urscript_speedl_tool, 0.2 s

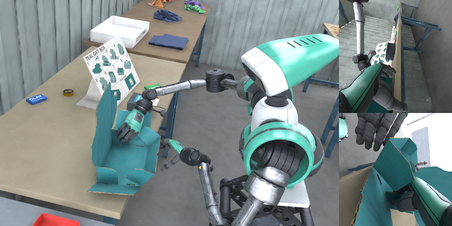R -93 848 1204, -56 83 -4, 7 0 -100, 0, tips 15 40 125, 21 53 126, 5 52 124, -12 50 120, -28 49 109. L 80 877 1145, -68 71 18, 7 31 -95, 87, tips 15 4 124, 21 -97 126, 4 -97 126, -12 -97 122, -26 -98 105. Base. Camera 1683, 6 50 86, 99 -12 0

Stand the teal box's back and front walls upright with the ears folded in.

speedl(in_tool([-0.003, 0.000, 0.001, 0.00, 0.00, 0.00]), a=5) # right
rq_move(255) # right
set_thumb([0.000, 0.000, 0.000]) # right
set_index([0.000, 0.000, 0.000]) # right
set_middle([0.000, 0.000, 0.000]) # right
set_ring([0.000, 0.000, 0.000]) # right
set_little([0.000, 0.000, 0.000]) # right
speedl(in_tool([-0.091, -0.023, 0.020, 0.00, 0.00, 0.00]), a=5) # left
rq_move(25) # left
set_thumb([0.000, 0.000, 0.000]) # left
set_index([0.000, 0.000, 0.000]) # left
set_middle([0.000, 0.000, 0.000]) # left
set_ring([0.000, 0.000, 0.000]) # left
set_little([0.000, 0.000, 0.000]) # left
set_base([0.000, 0.000, 0.00])
